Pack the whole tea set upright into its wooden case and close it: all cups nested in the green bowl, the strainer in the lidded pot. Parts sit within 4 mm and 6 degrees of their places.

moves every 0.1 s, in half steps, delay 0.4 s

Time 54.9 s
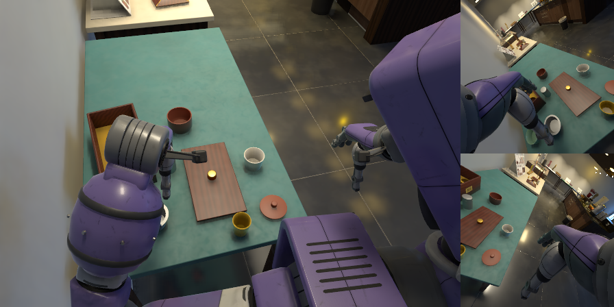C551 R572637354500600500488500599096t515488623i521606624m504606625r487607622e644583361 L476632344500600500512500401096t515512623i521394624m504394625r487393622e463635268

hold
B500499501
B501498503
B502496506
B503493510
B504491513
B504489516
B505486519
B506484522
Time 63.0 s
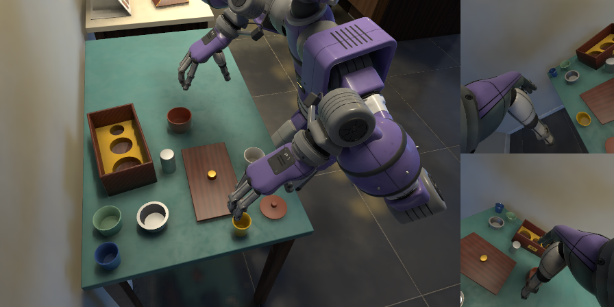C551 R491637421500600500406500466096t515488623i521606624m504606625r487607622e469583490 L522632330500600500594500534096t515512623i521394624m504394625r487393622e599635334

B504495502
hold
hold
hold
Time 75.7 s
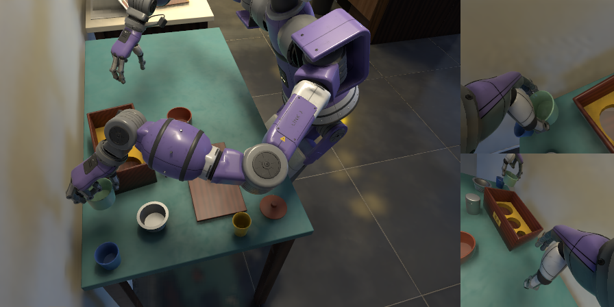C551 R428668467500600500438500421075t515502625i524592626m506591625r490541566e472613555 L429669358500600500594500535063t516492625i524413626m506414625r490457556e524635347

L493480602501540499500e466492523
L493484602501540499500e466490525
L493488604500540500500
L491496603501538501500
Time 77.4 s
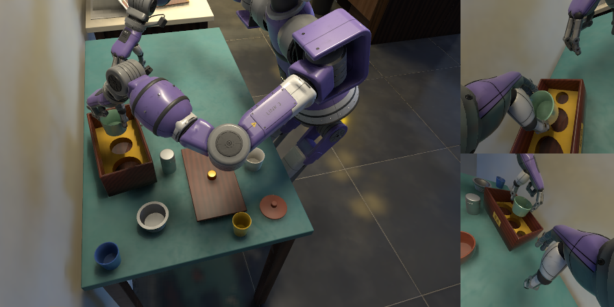C551 R428668467500600500438500421075t515502625i524592626m506591625r490541566e472613555 L424668413500600500592500461063t515492625i524413626m506414625r490457556e507638363

L499558499501500499500
L500550500e507516502
L500538500
L499526499
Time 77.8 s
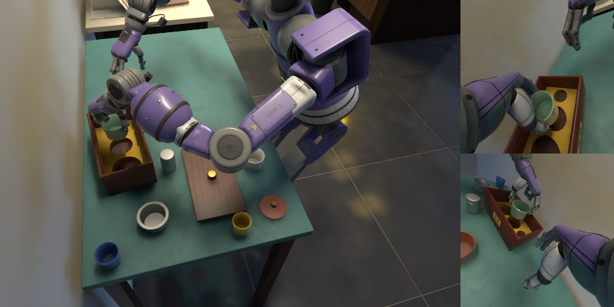C551 R428668467500600500438500421075t515502625i524592626m506591625r490541566e472613555 L424674412501600502592500461063t515492624i524413626m506414625r490457556e508641363

L500524500
L500524500
L500524500
L500522500
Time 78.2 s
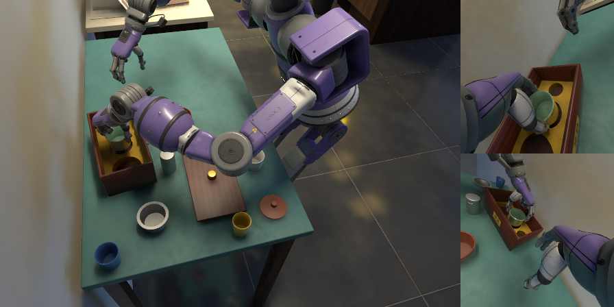C551 R428668467500600500438500421075t515502625i524592626m506591625r490541566e472613555 L424685412501600503592500461063t515492624i524413626m506414625r490457556e510645364

L501520501
L501516501
L500508500
hold
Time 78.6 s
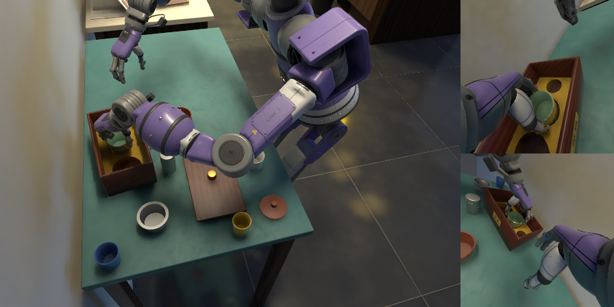C551 R428668467500600500438500421075t515502625i524592626m506591625r490541566e472613555 L424690412501600503592500461063t515492624i524413626m506414625r490457556e511647365

hold
L500500500t501487499i500507500m500506499
Lt500496500i500502500m500502500
Lt500501500i500499500m500499500
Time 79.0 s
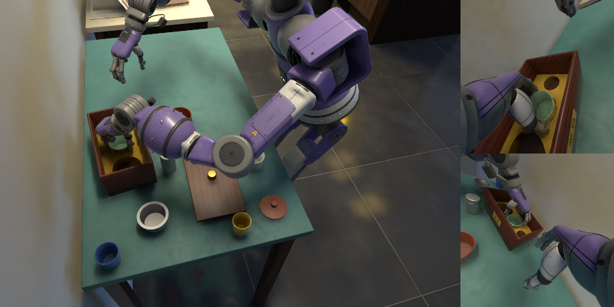C551 R428668467500600500438500421075t515502625i524592626m506591625r490541566e472613555 L424694412501600503592500461063t515492624i524413626m506414625r490457556e511649365

Lt500501500i500499500m500499500
Lt500501500i500498500m500498500
Lt500502500i500497500m500497500
Lt500506500i500495500m500495500r500501502
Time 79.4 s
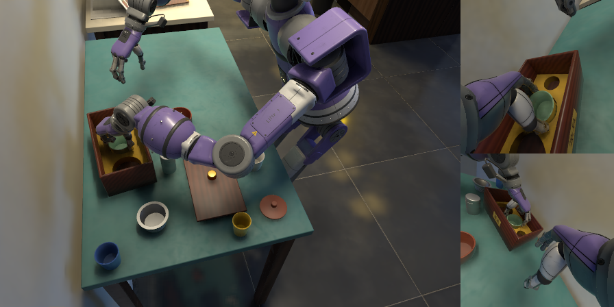C551 R428668467500600500438500421075t515502625i524592626m506591625r490541566e472613555 L424694412501600503592500461064t515493624i524413626m506414625r490457556e511649365

Li500497500r500501505
Lt500503500r500501505
Lr500501506
L500498500r500501505
L500486500r500501504
L500468500
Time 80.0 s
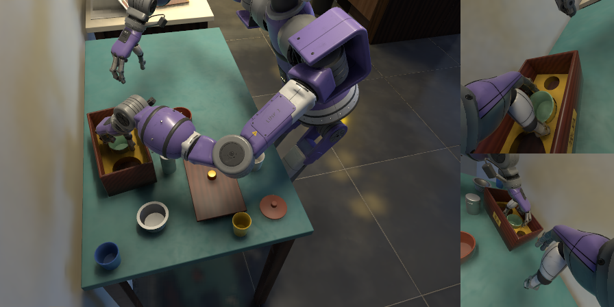C551 R428668467500600500438500421075t515502625i524592626m506591625r490541566e472613555 L424694412501600503592500461076t515499624i524407626m506408625r490458558e511649365

L500444500
L501430501
L504430504500502500500
L514442509500506500500t500503500i499497500m500496500
